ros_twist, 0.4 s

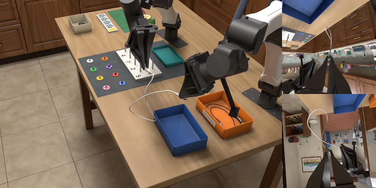R 506 129 237, 25 87 -43, -97 23 -9, 9. L 493 302 232, 43 -69 -58, 90 40 20, 8. Camera 984 829 809, -43 -65 -63, -84 55 1

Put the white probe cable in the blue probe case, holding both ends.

right_twist: {linear: {x: -0.111, y: 0.051, z: 0.015}, angular: {x: -0.07, y: 0.11, z: 0.19}}
right_gripper: {position: 0.000}
left_twist: {linear: {x: -0.112, y: 0.021, z: 0.019}, angular: {x: -0.04, y: -0.08, z: 0.03}}
left_gripper: {position: 0.000}
